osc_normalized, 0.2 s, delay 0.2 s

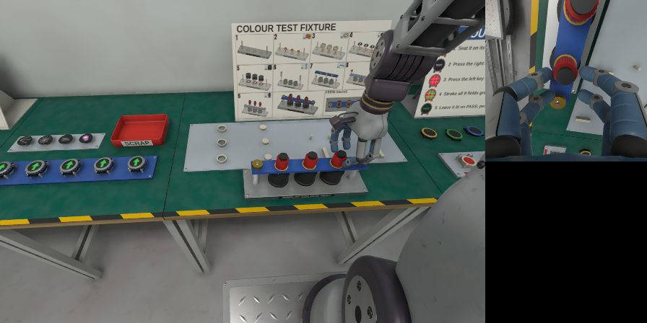R 652 -110 120, 0 0 -100, 98 22 0, 35, tips 18 -25 146, 18 25 147, -18 25 146, -18 -24 146. Base. Head -4 51. Camera 298 185 546, 63 -4 -78, -7 -100 0

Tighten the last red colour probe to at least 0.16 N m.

[0.030, 0.035, -0.002, 0.000, 0.001, 0.654, 0.61, 0.000, 0.025, 0.000, 0.000, -0.025, 0.000, 0.000, -0.019, 0.000, 0.000, 0.027, -0.001, 0.000, 0.000, 0.000, 0.000, 0.000]
